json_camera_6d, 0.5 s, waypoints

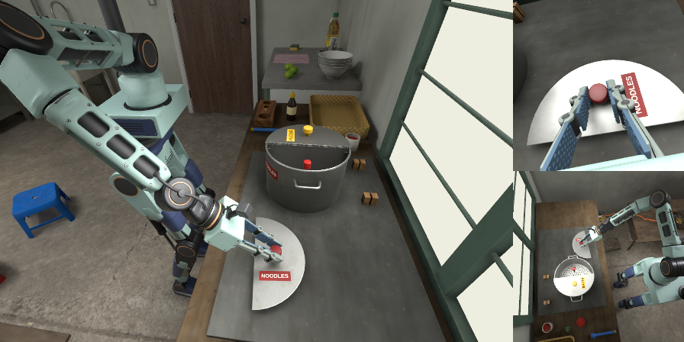R 42 195 602, 73 53 44, 2 62 -78, 28. Base. Camera 587, -3 -78 -63
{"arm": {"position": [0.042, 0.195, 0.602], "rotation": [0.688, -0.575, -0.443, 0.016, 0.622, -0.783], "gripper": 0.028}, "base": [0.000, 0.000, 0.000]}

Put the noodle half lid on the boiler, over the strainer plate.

{"arm": {"position": [0.042, 0.032, 0.479], "rotation": [0.589, -0.334, -0.736, -0.521, 0.540, -0.661], "gripper": 0.001}, "base": [0.000, 0.000, 0.000]}
